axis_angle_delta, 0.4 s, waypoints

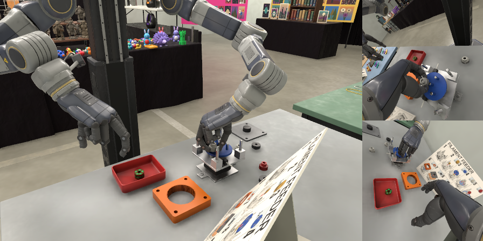R 440 -219 166, 0 0 -100, 73 69 0, 86, tips 15 -4 124, 24 97 126, 6 98 126, -10 40 66, -21 39 60. L 487 70 93, 0 0 -100, 64 77 0, 15, tips 15 -32 124, 24 -63 125, 6 -62 126, -10 -43 56, -22 -42 51. Base. Camera 955 -346 472, -75 49 -44, 55 84 0

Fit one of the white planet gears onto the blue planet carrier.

right position: -0.1 0.0 0.0; gripper: 8.7; thumb: 0.0 0.0 0.0; middle: 0.0 0.0 0.0; ring: 0.0 0.0 0.0; little: 0.0 0.0 0.0
left position: 0.0 0.0 -0.1; rotation: 0.38 -0.91 0.17 0.1; gripper: 2.4; thumb: 0.1 0.6 0.0; index: -0.1 -0.4 0.0; middle: 0.1 -0.5 -0.1; ring: 0.0 0.0 0.0; little: 0.0 0.0 0.0
base: 0.0 0.0 0.0
